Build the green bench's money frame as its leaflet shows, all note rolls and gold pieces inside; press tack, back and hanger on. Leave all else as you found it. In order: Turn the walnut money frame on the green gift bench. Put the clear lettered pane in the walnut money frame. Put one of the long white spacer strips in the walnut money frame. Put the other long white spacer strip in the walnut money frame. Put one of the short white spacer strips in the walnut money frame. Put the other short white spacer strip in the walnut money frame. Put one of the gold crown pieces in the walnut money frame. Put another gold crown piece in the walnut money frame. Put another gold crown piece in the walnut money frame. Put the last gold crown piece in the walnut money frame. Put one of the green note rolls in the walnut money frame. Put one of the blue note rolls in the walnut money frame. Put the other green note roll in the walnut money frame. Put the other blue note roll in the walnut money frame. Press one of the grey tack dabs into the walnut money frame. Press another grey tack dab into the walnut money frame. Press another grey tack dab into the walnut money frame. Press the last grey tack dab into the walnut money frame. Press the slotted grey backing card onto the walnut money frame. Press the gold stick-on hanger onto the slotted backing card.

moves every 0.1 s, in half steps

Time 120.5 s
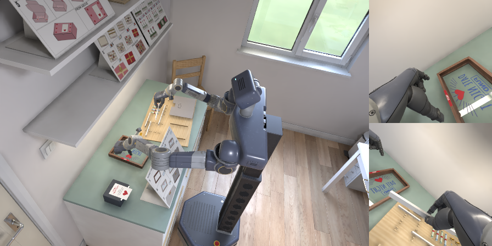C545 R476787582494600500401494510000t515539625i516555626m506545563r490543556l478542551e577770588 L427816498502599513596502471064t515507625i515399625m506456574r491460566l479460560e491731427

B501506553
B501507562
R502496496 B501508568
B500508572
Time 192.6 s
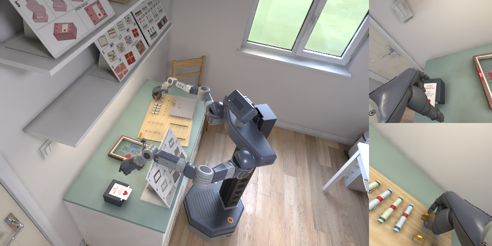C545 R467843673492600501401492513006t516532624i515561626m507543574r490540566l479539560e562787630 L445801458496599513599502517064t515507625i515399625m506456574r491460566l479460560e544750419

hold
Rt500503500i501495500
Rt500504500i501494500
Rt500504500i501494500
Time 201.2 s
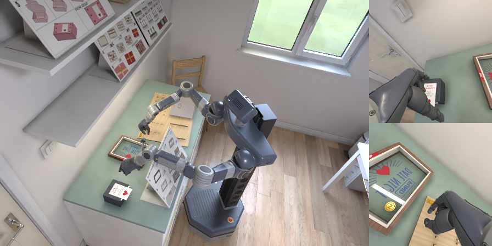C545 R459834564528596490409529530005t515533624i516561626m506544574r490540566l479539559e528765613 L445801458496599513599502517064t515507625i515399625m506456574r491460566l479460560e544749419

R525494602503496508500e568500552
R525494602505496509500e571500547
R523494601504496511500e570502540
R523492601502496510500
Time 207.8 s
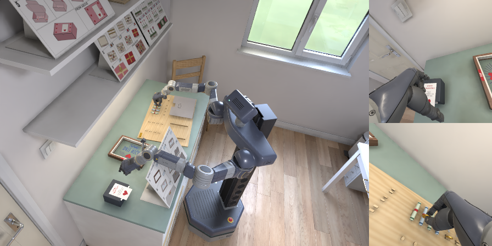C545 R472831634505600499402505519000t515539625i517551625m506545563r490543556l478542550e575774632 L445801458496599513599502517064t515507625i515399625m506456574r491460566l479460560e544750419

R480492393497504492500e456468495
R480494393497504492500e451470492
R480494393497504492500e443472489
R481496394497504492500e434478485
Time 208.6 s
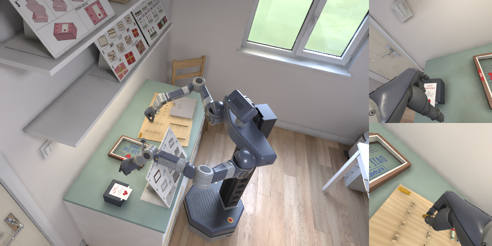C545 R463830588517598495405518525000t515539625i517551625m506545563r490543556l478542550e549763625 L445801458496599513599502517064t515507625i515399625m506456574r491460566l479460560e544750419

R480500393497504492500e418492457
R481500396497504492500e419496451
R481500396497504492500e420516449
R481502394498502495500e422532445
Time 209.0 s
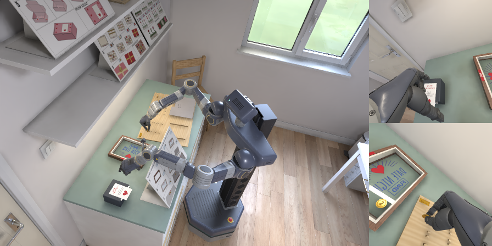C545 R458831565523597493407524527000t515539625i517551625m506545563r490543556l478542550e532763615 L445801458496599513599502517064t515507625i515399625m506456574r491460566l479460560e544749419

R481504394498502495500
R481502394497504492500t503514495
R481502394497504492500
R481502394497504492500e437506413
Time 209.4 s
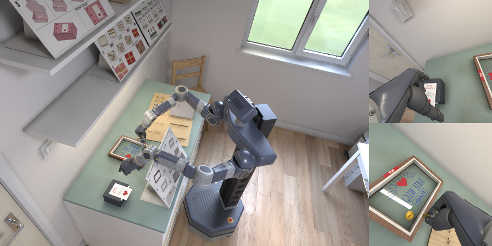C545 R454832541528595491409530529000t515539624i517551625m506545563r490543556l478542550e517768601 L445801458496599513599502517064t515507625i515399625m506456574r491460566l479460560e544749419

R481502394499504493500e445506410
R481502396498504495500e451510406
R482504398496504494500e458514403
R483502406496502494500e468512408
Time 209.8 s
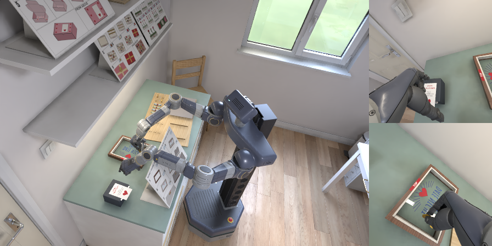C545 R449833518534593488412536531000t515539624i517551625m506545563r490543556l478542550e507769581 L445801457496599513599502517064t515507625i515399625m506456574r491460566l479460560e544749419

R488502428498502495500
R494502453
R498500477
hold
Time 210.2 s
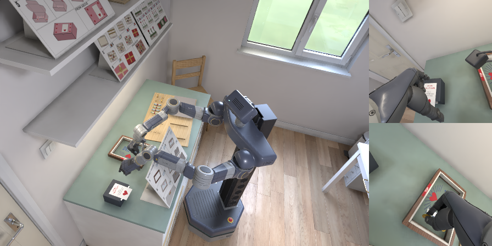C545 R448833509535593488413537532000t515539624i517551625m506545563r490543556l478542550e503771569 L445801457496599513599502517064t515507625i515399625m506456574r491460566l479460560e544749418

hold
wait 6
R502498501
hold
hold
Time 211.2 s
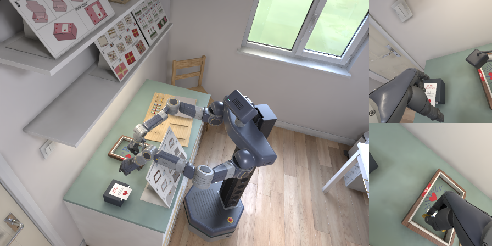C545 R448833509535593487413537532000t515539624i517551625m506545563r490543556l478542550e503771569 L445801457496599513599502517064t515507625i515399625m506456574r491460566l479460560e544749418

R502514501
R503530504
R503536504500502500500
R501534503
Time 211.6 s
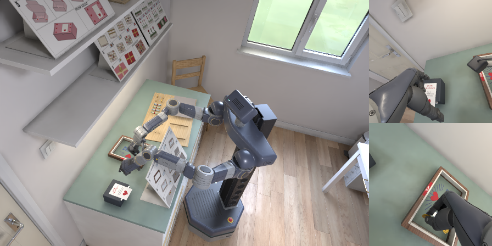C545 R448839510535593487413537532000t515539624i517551625m506545563r490543556l478542550e503774570 L445801457496599513599502517064t515507625i515399625m506456574r491460566l479460560e544749418

R502530501
R503522499t503510496i501494498e499508493
R503510499t501503499i500498500
Rt500499500i500501500
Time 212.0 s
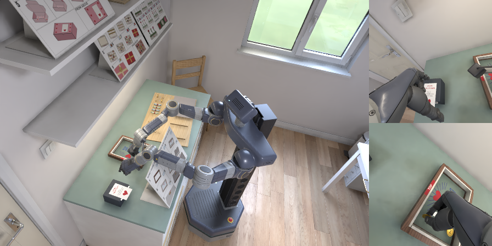C545 R447844510535593487413537532000t515538624i517551626m506545563r490543556l478542550e503776569 L445801457496599513599502517064t515507625i515399625m506456574r491460566l479460560e544749418

Rt500498500i500502501
R502498501t500497500i500503500
Rt500497500
hold
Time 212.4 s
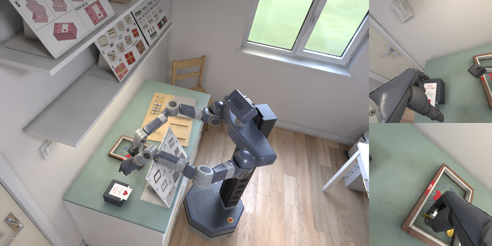C545 R447844510535593487413537532000t515536624i517554626m506545563r490543556l478542550e503776569 L445801457496599513599502517064t515507625i515399625m506456574r491460566l479460560e544749418

Rt500501500i499504500m500500502r500499502l500499501
Rt501500500i499505500m500499507r500498506l501498505
Ri499504500m500499505r500498504l500498504
Rt500499500m500498505r500497504l501499506
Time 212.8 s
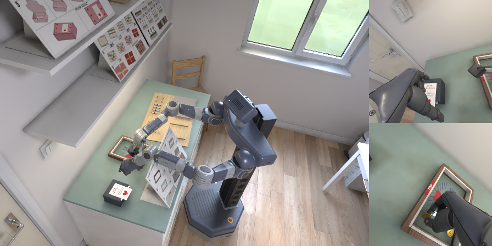C545 R447844510535593487413537532001t515535624i516559626m506544568r490541560l478540554e503776569 L445801457496599513599502517064t515507625i515399625m506456574r491460566l479460560e544749418

Rm500498504r500498504
Rt500497500i500502500m500499504l501500504
Rl500500502
Rt500498500m500501502r500501502
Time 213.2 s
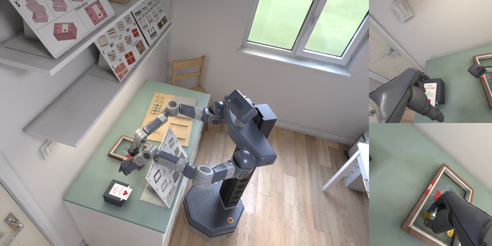C545 R447844510535593487413537532004t515533624i516560626m506542572r490539564l479539559e503776569 L445801457496599513599502517064t515507625i515399625m506456574r491460566l479460560e544749418

hold
hold
Rm500501501
Rr500500501
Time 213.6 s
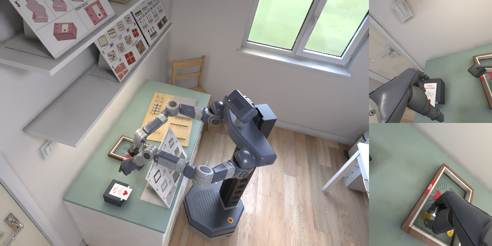C545 R447844510535593487413537532005t515532624i516561626m506543574r490540565l478539559e503776569 L445801457496599513599502517064t515507625i515399625m506456574r491460566l479460560e544749418

hold
hold
R494496504
R486492507
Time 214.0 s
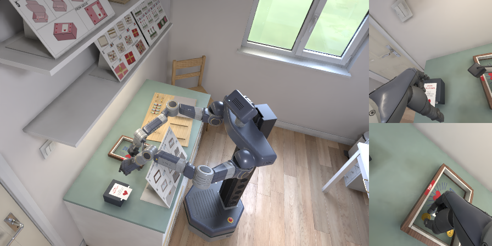C545 R447843510535593487413537532005t515532624i516561626m506544574r490540566l478539559e503776569 L445801457496599513599502517064t515507625i515399625m506456574r491460566l479460560e544749418

R486478507
R493462510
R503462530501498503500
R512470554500498504500
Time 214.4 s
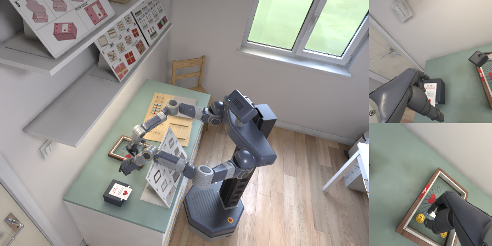C545 R445837514534593488413537532005t515532624i516561626m506544574r490540566l478539559e504773571 L445801457496599513599502517064t515507625i515399625m506456574r491460566l479460560e544749418

R519482577502498505500e520482571
R524490595503496508500e532480588
R527494603503496508500e542486595
R527494606503496508500e545490588
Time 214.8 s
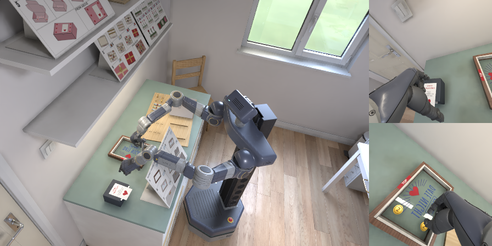C545 R449835533529595490410531530005t515532624i516561626m506544574r490540566l478539559e510769590 L445801458496599513599502517064t515507625i515399625m506456574r491460566l479460560e544749418

R527494603503496508500
R527494603503496508500
R527492603503496508500e563494574
R527492603503496508500e564494566
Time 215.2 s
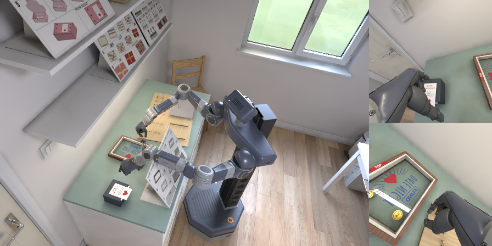C545 R454834556523597492407525528005t515532624i516561626m506544574r490540566l478539559e524768608 L445801458496599513599502517064t515507625i515399625m506456574r491460566l479460560e544749419

R527494601503496508500e568498561
R527496601501496507500e573502556
R527496603503496508500e574506550
R527496603503498508500e574508544
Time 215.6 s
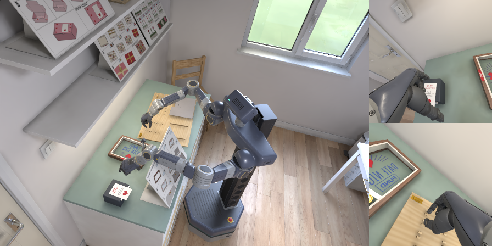C545 R459833580518598495405518526005t515532624i516561626m506544574r490540566l478539559e540768622 L445801458496599513599502517064t515507625i515399625m506456574r491460566l479460560e544749418

R527498601503498508500e575508538
R527498601503496508500e576506531
R527498603503496508500e574510526
R527498603502496510500e566518520
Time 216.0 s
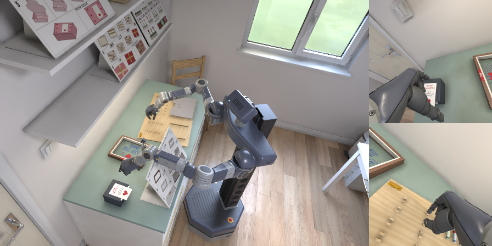C545 R465833603511599497404512523005t515532624i516561626m506544574r490540566l478539559e557769629 L445801458496599513599502517064t515507625i515399625m506456574r491460566l479460560e544750419

R527500603502496510500e561522516
R527504603503496508500e557522511
R527504601503496508500e554524508
R527502601502496510500e548528505
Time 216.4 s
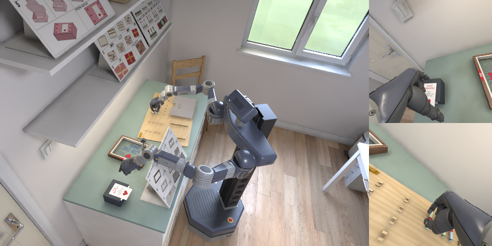C545 R470834626505600499402505521005t515532624i516561626m506544574r490540566l478539559e571774632 L445801458496599513599502517064t515507625i515399625m506456574r491460566l479460560e544750419

R527502603502498510500
R527504603503498508500
R527504601503496508500
R527504601502496510500e514532498
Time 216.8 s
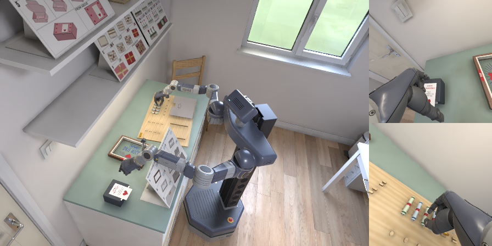C545 R475835649498600500402498518005t515532624i516561626m506544574r490540566l478539559e579782632 L445801458496599513599502517064t515507625i515399625m506456574r491460566l479460560e544750419

R526502599502496510500e505524498
R525502593503496508500
R518502570502496505500
R512500545503498504500
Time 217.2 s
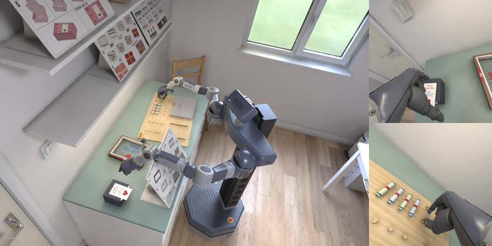C545 R480836669492600500402492516005t515532624i516561626m506544574r490540566l478539559e579788631 L445801458496599513599502517064t515507625i515399625m506456574r491460566l479460560e544750419

R508500521
R505498504
hold
hold
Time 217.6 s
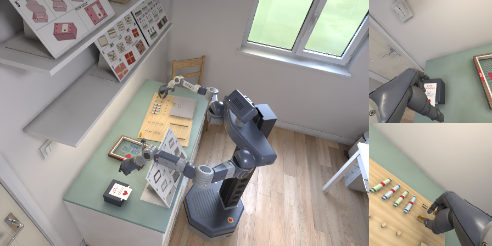C545 R480836671492600501402492516005t515532624i516561626m506544574r490540566l478539559e578788631 L445801458496599513599502517064t515507625i515399625m506456574r491460566l479460560e544750419

hold
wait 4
R502496496
hold
hold
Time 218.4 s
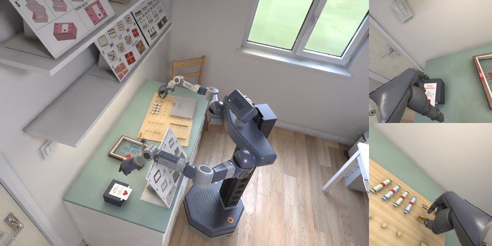C545 R480836671492600501402492516005t515532624i516561626m506544574r490540566l478539559e578788631 L445801458496599513599502517064t515507625i515399625m506456574r491460566l479460560e544750419

hold
R501508498500498500500
R499518497500496500500
R499522497499496502500
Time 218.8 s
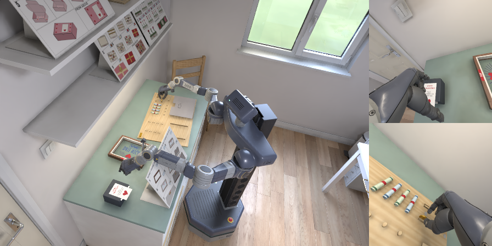C545 R480839671492600501401492514005t515532624i516561626m506544574r490540566l478539559e578790631 L445801458496599513599502517064t515507625i515399625m506456574r491460566l479460560e544750419

R501522498499496502500
R501520498
R501514498
R503508499
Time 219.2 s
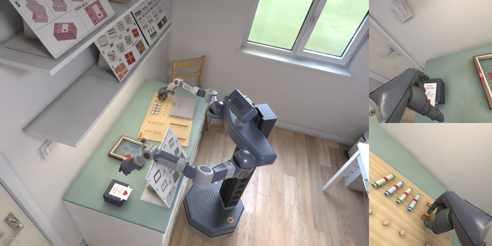C545 R480843671491600500401491512005t515532624i516561626m506544574r490540566l478539559e577793630 L445801458496599513599502517064t515507625i515399625m506456574r491460566l479460560e544750419

hold
hold
Rt500505500i500495500
Ri501494500
Rt500505500i501494500
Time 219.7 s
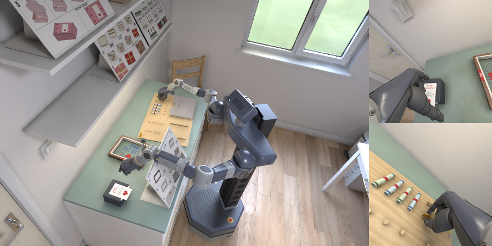C545 R480843671491600501401491512000t515536625i516558626m506544574r490540566l478539559e577793630 L445801458496599513599502517064t515507625i515399625m506456574r491460566l479460560e544750419

Rt500505500i501494500
Rt500505500i501495500
Rt500505500i500496499
Rt500503498i500495498
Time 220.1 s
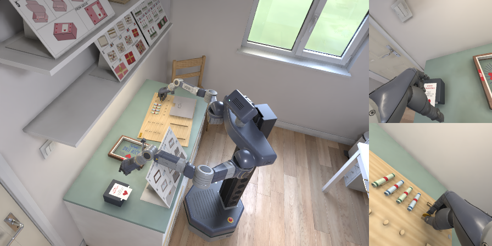C545 R480843671491600501401491512000t515539625i517553626m506544574r490540566l478539559e577793630 L445801458496599513599502517064t515507625i515399625m506456574r491460566l479460560e544750419

Rt501508496i501492497m500500498r500501498l500500499
Rt501513495i502490496m500500497r500500497l501500497
R503496499t501515495m500500497
R504488497i501492497m500500497r500500497
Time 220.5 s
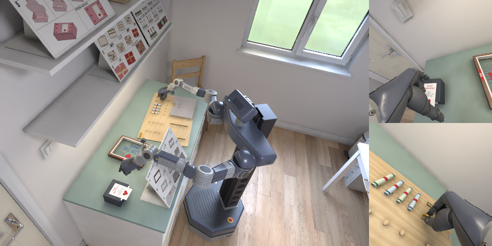C545 R479843671491600501401491512000t515538625i517550625m506544572r490540564l479539557e577793630 L445801458496599513599502517064t515507625i515399625m506456574r491460566l479460560e544750419

R504476497t501513496m500500497r500500497l501500498e501482503
R504462497m500500497r500500497l500500498
R500456491
R495462469502500496500i501493497m500500497r500500497l500500498
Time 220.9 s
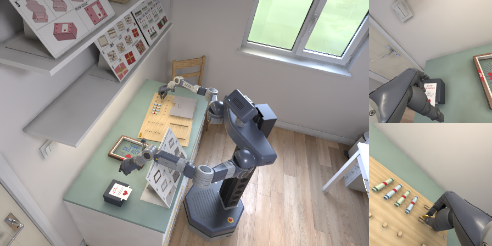C545 R480836670491600501401491512000t515537625i517549625m506544568r491540561l479539555e578789631 L445801458496599513599502517064t515507625i515399625m506456574r491460566l479460560e544749418

R487474443501502494500
R481484418497504492500t502514495m500500497r500501497l500501498e503466504
R477488403498506490500
R477490399498506490500m500501497l500501499
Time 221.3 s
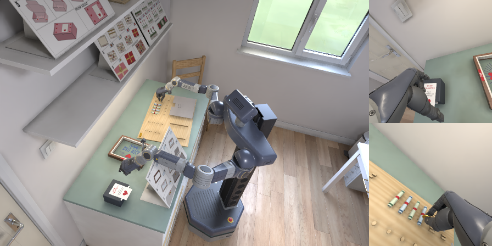C545 R476833654498600501401497515000t515538625i517549625m506544565r491541557l479540552e578782632 L445801458496599513599502517064t515507625i515399625m506456574r491460566l479460560e544750419

R477492399498504490500r499501499l500501499
R477492399496504489500e465462499
R475492398496506489500e457462497
R475492398498506490500t503514495i501494497r500502499l500501499e450464494
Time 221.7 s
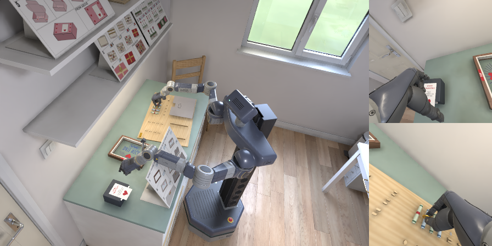C545 R470831632505600499402506519000t515538625i517549625m506545563r490541557l478541551e572774632 L445801458496599513599502517064t515507625i515399625m506456574r491460566l479460560e544749419

R477494399498504490500e443468491
R477496399498504490500
R477494399498506490500
R477496399496506489500
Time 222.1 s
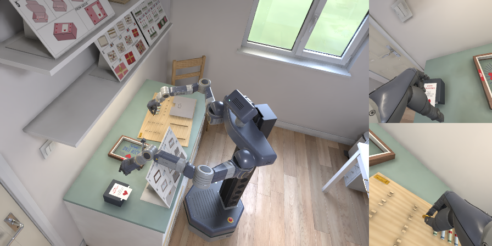C545 R465831610513599497403513522000t515538625i517549625m506545563r490543556l478542551e559768629 L445801458496599513599502517064t515507625i515399625m506456574r491460566l479460560e544750419

R477498399495504491500e426484474
R477500399497504492500e426484469
R477500399498506490500e420490462
R476500400498506490500e419494455
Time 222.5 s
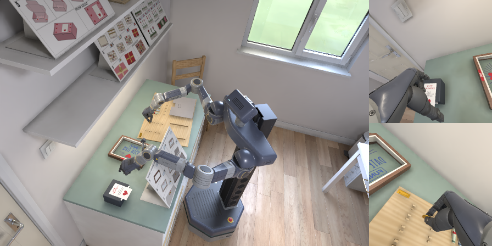C545 R460831587520598494406521526000t515538625i517549625m506545563r490543556l478542551e543765623 L445801458496599513599502517064t515507625i515399625m506456574r491460566l479460560e544749419

R476502400498506490500e420498449
R477502399496504489500e423500444
R477504399495504491500
R477504399497506492500
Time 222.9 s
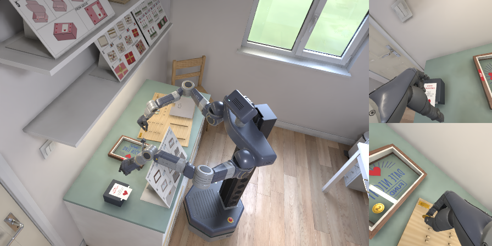C545 R454832565527596491409529529000t515538625i517549625m506545563r490543556l478542551e527765611 L445801458496599513599502517064t515507625i515399625m506456574r491460566l479460560e544750419

R477504399497506492500
R478504401497504492500e438508424
R480502411497504492500e448506427
R486500431499504493500e462510440
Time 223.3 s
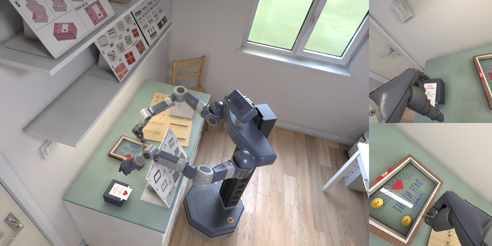C545 R449833544533594488412535531000t515538625i517549625m506545563r490543556l478542551e514767596 L445801458496599513599502517064t515507625i515399625m506456574r491460566l479460560e544749419

R493500455e474510457
R498500477498500499500e485506475
Re495500491
hold
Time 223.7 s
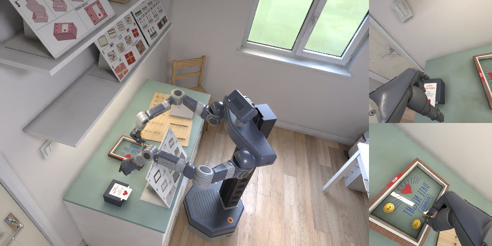C545 R448833538535593487413538532000t515538625i517549625m506545563r490543556l478542551e511767590 L445801458496599513599502517064t515507625i515399625m506456574r491460566l479460560e544749418

hold
hold
hold
Rt504515495i501495498
hold
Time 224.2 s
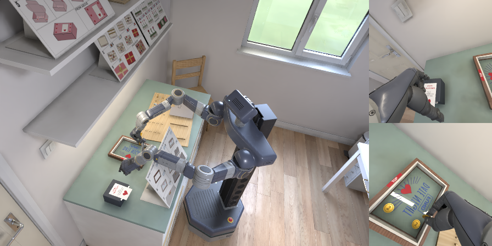C545 R448833538535593487413537532000t515538625i517550625m506545563r490543556l478542551e511767591 L445801458496599513599502517064t515507625i515399625m506456574r491460566l479460560e544749419

hold
hold
hold
R502500501
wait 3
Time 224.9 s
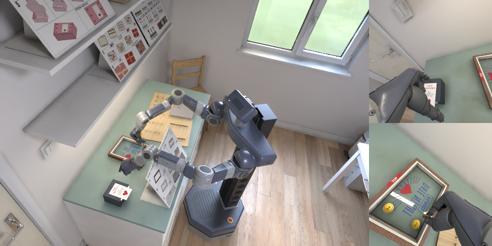C545 R448833538535593487413537532000t515538625i517550625m506545563r490543556l478542551e511767591 L445801458496599513599502517064t515507625i515399625m506456574r491460566l479460560e544749419

R503514499
R503530499
R503536499
R503534499
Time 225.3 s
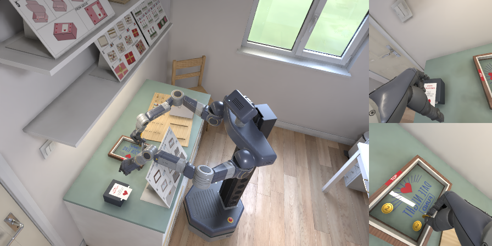C545 R448839538535593487413538532000t515538625i517550625m506545563r490543556l478542551e511770591 L445801458496599513599502517064t515507625i515399625m506456574r491460566l479460560e544749419

R503528499
R504520500t502511496i500496498
R502510501t501504499i500499500
R502502501t500499500i500501500
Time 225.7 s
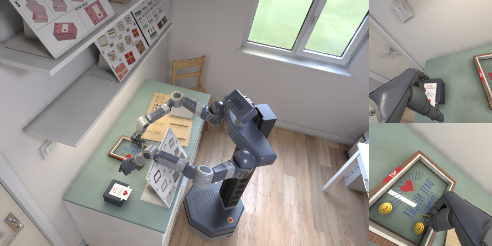C545 R448844538535593487413537532000t515537625i517550625m506545563r490543556l478542551e510773591 L445801458496599513599502517064t515507625i515399625m506456574r491460566l479460560e544749419

Rt500498500i500502501
Rt501497500i500503501
R503498499t500497499i499505501
Rt500497500
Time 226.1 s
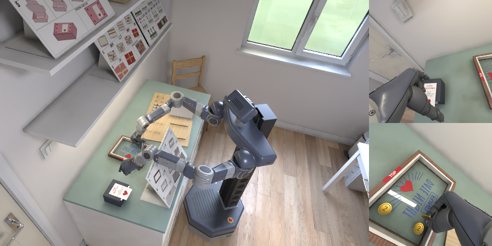C545 R448844538535593487413537532000t515534625i517552626m506545563r490543556l478542551e510773591 L445801458496599513599502517064t515507625i515399625m506456574r491460566l479460560e544749419

Rt500499500i499506500m500499504r500499502l500499501
Ri499508500m500498507r500498506l501497503
Rt500502500m500498507r500499504l500498504
Rt500502500m500500506r500497504l501498504
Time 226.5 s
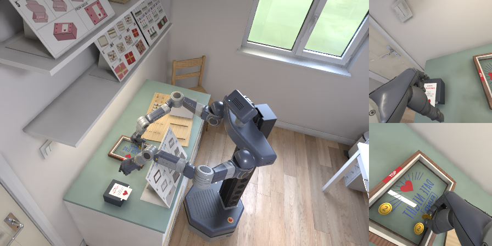C545 R448844538535593487413537532002t515533625i516557626m506543569r490541560l478540553e510773591 L445801458496599513599502517064t515507625i515399625m506456574r491460566l479460560e544749419

Ri500502500m500500502r500498504l501499505
Rt500498500i500503500m500500502
Rt500498500m500500502l500501503
Rr500500502l500500502
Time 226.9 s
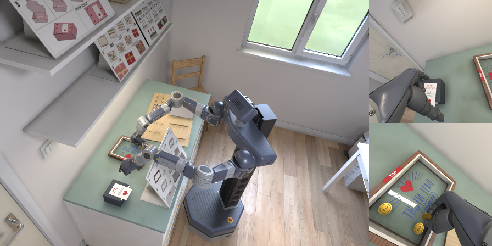C545 R448844538535593487413537532004t515533625i516560625m506543573r490539564l479539558e510773591 L445801458496599513599502517064t515507625i515399625m506456574r491460566l479460560e544749419

Rm500501502r500501501
Rr500501501l500500501
Rr500501501
hold
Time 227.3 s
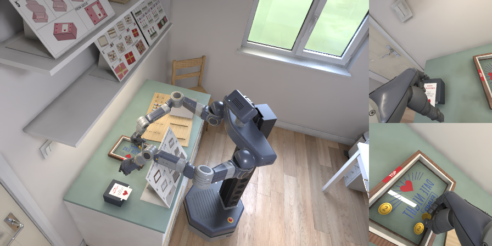C545 R448844538535593487413537532005t515532625i516561626m506544574r490540566l479539560e510773591 L445801458496599513599502517064t515507625i515399625m506456574r491460566l479460560e544749419

hold
R494496504
R486492507
R487478505
